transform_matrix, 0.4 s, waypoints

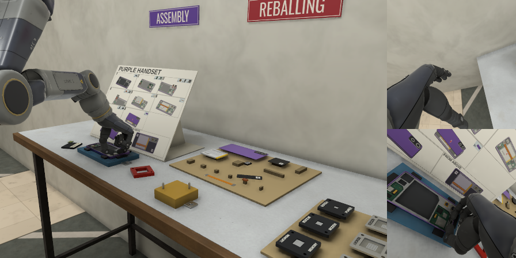R 291 -224 19, -11 2 -99, 92 -39 -11, 4, tips 18 33 106, 18 59 108, 7 45 63, -10 42 56, -22 42 51. L 493 279 445, 0 0 -100, -100 0 0, 96, tips 15 12 123, 21 -106 124, 4 -106 125, -13 -107 122, -28 -104 102. Base. Camera -424 -785 335, 89 38 -25, 40 -92 1
right matrix: 0.386 0.916 -0.108 0.291 0.922 -0.387 0.020 -0.224 -0.024 -0.107 -0.994 0.019; gripper: 0.004; thumb: 0.018 0.033 0.106; index: 0.018 0.059 0.108; middle: 0.007 0.045 0.063; ring: -0.010 0.042 0.056; little: -0.022 0.042 0.051
left matrix: 0.000 -1.000 -0.003 0.493 -1.000 0.000 -0.003 0.279 0.003 0.003 -1.000 0.445; gripper: 0.096; thumb: 0.015 0.012 0.123; index: 0.021 -0.106 0.124; middle: 0.004 -0.106 0.125; ring: -0.013 -0.107 0.122; little: -0.028 -0.104 0.102
base: 0.000 0.000 0.000

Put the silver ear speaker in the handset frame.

right matrix: 0.383 0.923 -0.035 0.294 0.924 -0.383 0.010 -0.225 -0.004 -0.036 -0.999 0.017; gripper: 0.000; thumb: 0.018 0.037 0.104; index: 0.019 0.054 0.106; ring: -0.010 0.043 0.056
left matrix: 0.000 -1.000 -0.002 0.493 -1.000 0.000 -0.002 0.278 0.002 0.002 -1.000 0.446
